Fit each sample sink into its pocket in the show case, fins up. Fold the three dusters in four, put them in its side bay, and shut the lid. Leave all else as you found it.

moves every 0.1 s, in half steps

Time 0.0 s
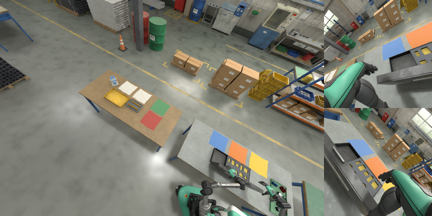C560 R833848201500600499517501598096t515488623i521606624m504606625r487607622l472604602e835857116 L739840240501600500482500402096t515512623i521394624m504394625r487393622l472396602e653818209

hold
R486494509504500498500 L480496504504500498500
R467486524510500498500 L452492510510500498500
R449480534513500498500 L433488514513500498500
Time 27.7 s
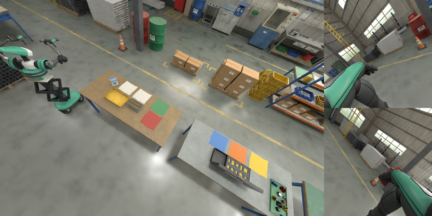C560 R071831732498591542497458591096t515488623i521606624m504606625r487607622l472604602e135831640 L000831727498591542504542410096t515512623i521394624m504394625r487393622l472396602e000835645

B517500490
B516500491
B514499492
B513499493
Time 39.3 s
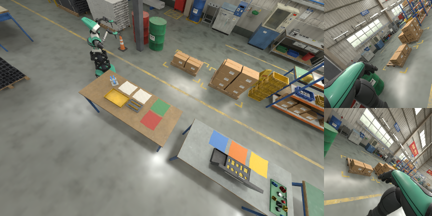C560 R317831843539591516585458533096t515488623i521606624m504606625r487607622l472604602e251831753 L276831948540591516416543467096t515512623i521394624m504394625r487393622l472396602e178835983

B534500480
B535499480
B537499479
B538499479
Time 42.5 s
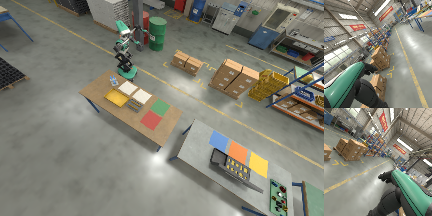C560 R432831779541591491588458480096t515488623i521606624m504606625r487607622l472604602e327831741 L457831888541591491412542520096t515512623i521394624m504394625r487393622l472396602e395835972

B541499476
B541499477
B540499477
B539499478
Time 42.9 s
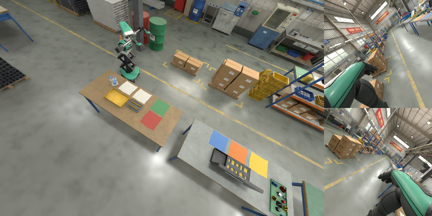C560 R443831767540591488587458474096t515488623i521606624m504606625r487607622l472604602e335831737 L475831874541591488413542526096t515512623i521394624m504394625r487393622l472396602e420835963

B538499478
B537499479
B536500479
B535500480
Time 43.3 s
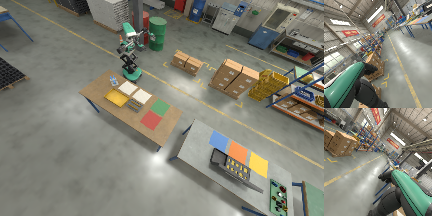C560 R452831755539591485585458468096t515488623i521606624m504606625r487607622l472604602e342831732 L491831860540591485415542532096t515512623i521394624m504394625r487393622l472396602e441835952

B533499481
B532499482
B531500482
B530500483
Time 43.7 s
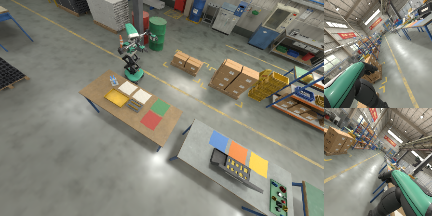C560 R459831745539591483583458463096t515488623i521606624m504606625r487607622l472604602e348831728 L504831848539591483417542537096t515512623i521394624m504394625r487393622l472396602e460835942

B528499484
B527499485
B526500485
B524500486
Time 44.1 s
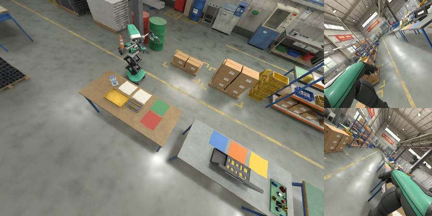C560 R465831736538591481581458459096t515488623i521606624m504606625r487607622l472604602e353831724 L515831836538591481419542541096t515512623i521394624m504394625r487393622l472396602e474835933

B522500487
B521500488
B520500489
B518499490
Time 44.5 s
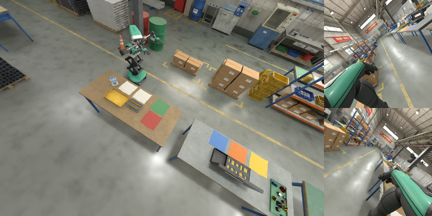C560 R469831729537591480580458456096t515488623i521606624m504606625r487607622l472604602e357831721 L522831827537591480421542543096t515512623i521394624m504394625r487393622l472396602e486835925

B516499491
B514500492
B513500492
B511500493
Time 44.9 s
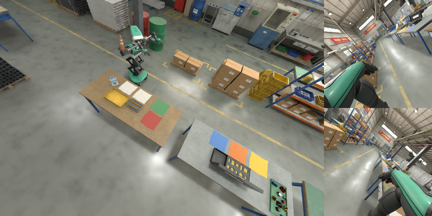C560 R471831723537591479578458454096t515488623i521606624m504606625r487607622l472604602e359831719 L527831820537591479422542546096t515512623i521394624m504394625r487393622l472396602e493835919

B510500495
B508500496
B506500496
B504500497
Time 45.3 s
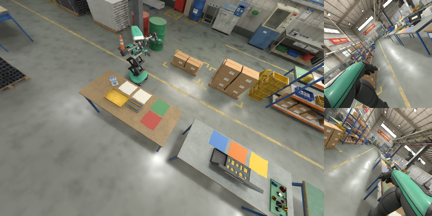C560 R473831720536591479578458453096t515488623i521606624m504606625r487607622l472604602e361831717 L531831817536591478422542547096t515512623i521394624m504394625r487393622l472396602e497835916

hold
B501500500
B501500500
B503500500
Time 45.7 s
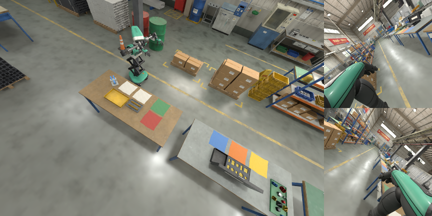C560 R473831720536591478578458453096t515488623i521606624m504606625r487607622l472604602e361831717 L531831816536591478423543547096t515512623i521394624m504394625r487393622l472396602e498835915

B504500500
B505500500
B507500500
B509500500
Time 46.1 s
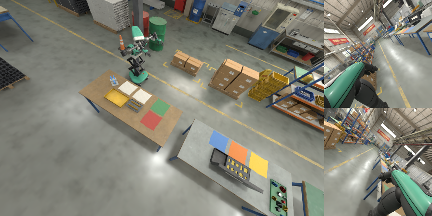C560 R475831719536591478578458453096t515488623i521606624m504606625r487607622l472604602e363831716 L533831815536591478423543547096t515512623i521394624m504394625r487393622l472396602e500835914

B510500500
B511500500
B513500500
B514500500
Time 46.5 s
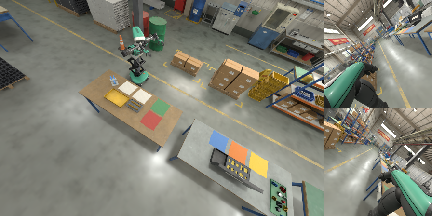C560 R479831716536591478578458453096t515488623i521606624m504606625r487607622l472604602e367831713 L537831813536591478423543547096t515512623i521394624m504394625r487393622l472396602e504835912

B516500500
B517500500
B519500500
B520500500
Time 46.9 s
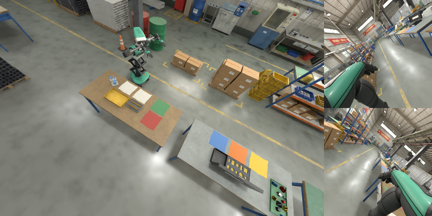C560 R485831712536591478578458453096t515488623i521606624m504606625r487607622l472604602e373831710 L543831809536591478423543547096t515512623i521394624m504394625r487393622l472396602e511835908

B521500500
B523500500
B524500500
B525500500
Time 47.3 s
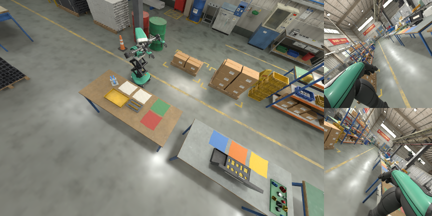C560 R493831707536591478578458453096t515488623i521606624m504606625r487607622l472604602e382831705 L551831804536590478423543547096t515512623i521394624m504394625r487393622l472396602e519835903

B526500500
B528500500
B529500500
B531500500
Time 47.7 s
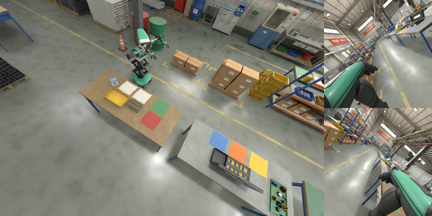C560 R504831701536591478578458453096t515488623i521606624m504606625r487607622l472604602e392831699 L562831798536591478423543547096t515512623i521394624m504394625r487393622l472396602e529835897

B532500500
B533500500
B533500500
B534500500
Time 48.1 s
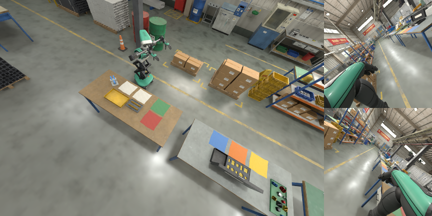C560 R516831694536591478578458453096t515488623i521606624m504606625r487607622l472604602e404831691 L574831790536591478423542547096t515512623i521394624m504394625r487393622l472396602e541835889

B535500500
B537500500
B538500500
B539500500
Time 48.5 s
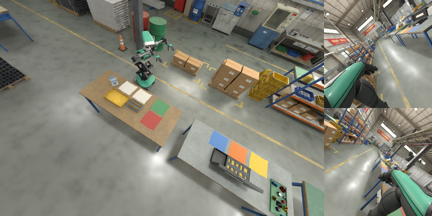C560 R527831687536591478578458453096t515488623i521606624m504606625r487607622l472604602e418831683 L585831783537590478423543547096t515512623i521394624m504394625r487393622l472396602e555835881

B539500500
B540500500
B541500499
B542500499
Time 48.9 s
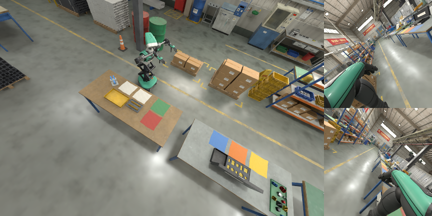C560 R542831678536591478578458453096t515488623i521606624m504606625r487607622l472604602e432831674 L600831774536591478423543547096t515512623i521394624m504394625r487393622l472396602e570835872

B542500500
B542500501
B543500500
B544500500
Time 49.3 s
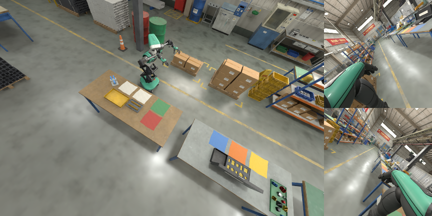C560 R560831667536591478578458453096t515488623i521606624m504606625r487607622l472604602e448831665 L618831764536591478423542547096t515512623i521394624m504394625r487393622l472396602e586835863

B545500500
B545500500
B545500500
B545500500
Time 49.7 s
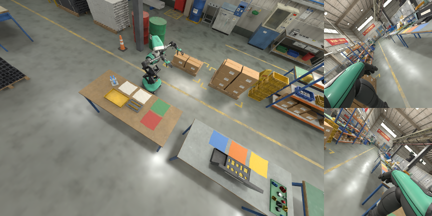C560 R577831657536591478578458453096t515488623i521606624m504606625r487607622l472604602e465831655 L635831753536591478423542547096t515512623i521394624m504394625r487393622l472396602e602835853

B546500500
B546500500
B546500500
B547500500
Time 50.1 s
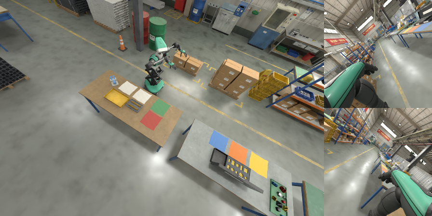C560 R594831647536591478578458453096t515488623i521606624m504606625r487607622l472604602e482831644 L652831743536591478423542547096t515512623i521394624m504394625r487393622l472396602e619835842

B547500500
B546500500
B546500500
B547500500
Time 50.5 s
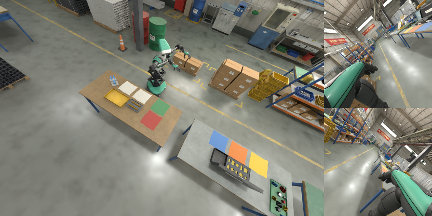C560 R611831636536591478578458453096t515488623i521606624m504606625r487607622l472604602e499831634 L669831733536591478423542547096t515512623i521394624m504394625r487393622l472396602e637835832

B547500500
B546500500
B545500500
B545500499
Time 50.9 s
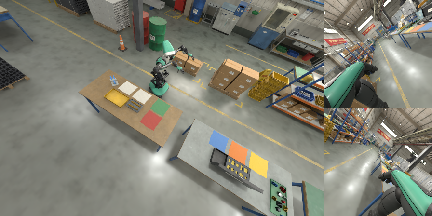C560 R629831626536591478578458453096t515488623i521606624m504606625r487607622l472604602e516831624 L687831722536591478423542547096t515512623i521394624m504394625r487393622l472396602e654835822

B545500499
B545500500
B545500501
B545500500
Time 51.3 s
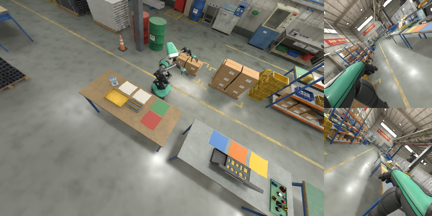C560 R645831616536591478578458453096t515488623i521606624m504606625r487607622l472604602e533831613 L703831712536591478423542547096t515512623i521394624m504394625r487393622l472396602e671835811

B544500500
B543500500
B542500500
B541500500
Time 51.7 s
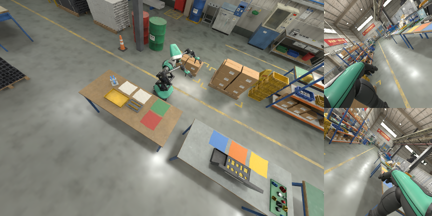C560 R661831606536591478578458453096t515488623i521606624m504606625r487607622l472604602e549831604 L719831702536591478423542547096t515512623i521394624m504394625r487393622l472396602e687835802

B541500500
B541500500
B540500500
B538500500
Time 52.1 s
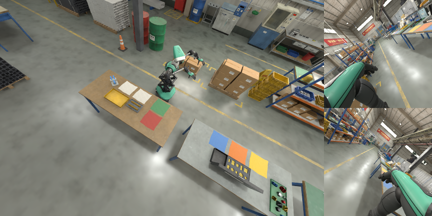C560 R676831597536591478578458453096t515488623i521606624m504606625r487607622l472604602e564831595 L734831693536591478423542547096t515512623i521394624m504394625r487393622l472396602e702835793

B537500500
B537500500
B536500500
B535500500
